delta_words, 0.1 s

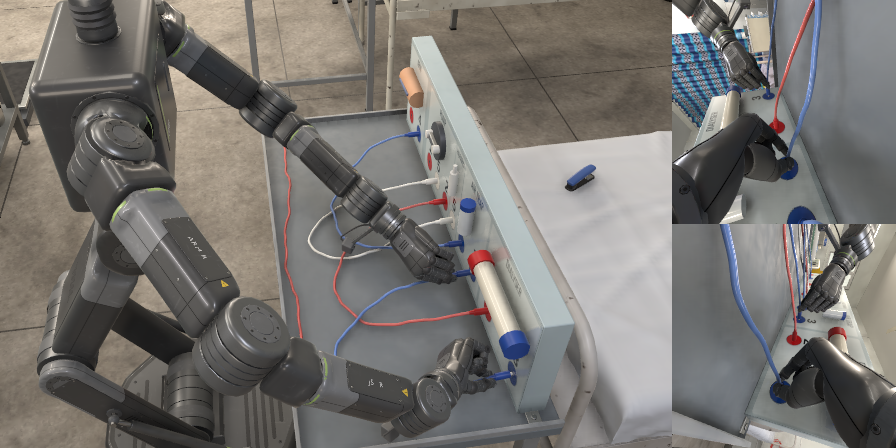R 243 1012 683, 81 56 15, -14 -6 99, 0, tips 15 35 125, 16 52 126, 6 44 71, -10 40 63, -21 40 57. L 208 1012 920, 82 56 8, -14 6 99, 0, tips 15 -39 124, 16 -56 125, 6 -44 72, -10 -40 64, -21 -39 58. Base. Camera 1064, -1 69 72, 100 1 0

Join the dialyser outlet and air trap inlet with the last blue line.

R right 7 up 3 tipaway 0t501516494i503483494m500500498r500500498l500501499 L right 7 up 3 away 2 tipaway 0t501484494i502514494m500500497r500500497l501500497 B500500500
